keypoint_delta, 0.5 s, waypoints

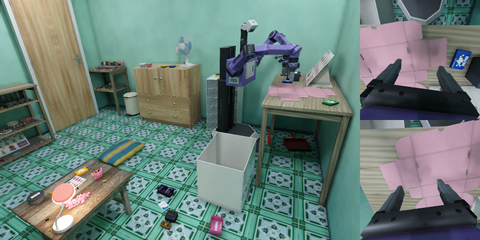R 839 396 1567, 0 100 0, 34 0 94, 85. L 908 404 1802, 0 100 0, 63 0 78, 92. Base. Camera 950, -3 40 91, 100 7 0

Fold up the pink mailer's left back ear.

R499538500505499514494499485 L614530502436501431563501567 B500500499
